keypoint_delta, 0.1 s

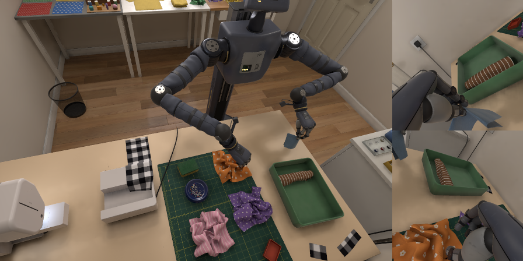R 273 817 427, 11 99 7, 86 -6 -50, 18, tips 15 23 124, 15 70 125, 7 43 74, -10 40 66, -22 40 60. L 608 804 569, 9 94 -33, -29 34 90, 0, tips 15 -39 126, 25 -49 125, 5 -50 127, -10 -43 56, -22 -42 51. Base. Camera 1677, 6 81 58, 100 -8 0

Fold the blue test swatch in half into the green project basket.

R498497505505500496497500501t500499500i500500500m500500500r500500500l500500500 L498497505501500499501500499t502476491i495510496m500511495r500500500l500500500 B499500500
